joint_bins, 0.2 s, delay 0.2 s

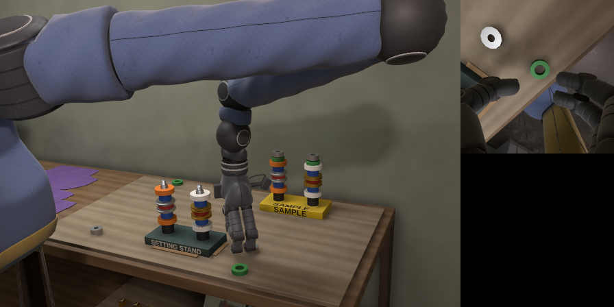R joints 111 73 -132 136 -71 -10 -67, 456 -420 84, -1 0 -100, -81 -59 1, 47, tips 0 -36 159, 15 34 160, -15 34 160. Torso joints 789. Base. Camera -484 -818 612, 88 38 -29, 38 -92 -5

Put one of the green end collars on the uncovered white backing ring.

127 128 127 128 129 127 128 79 128 128 128 128 128 128 128 128 128 129 128 128 128
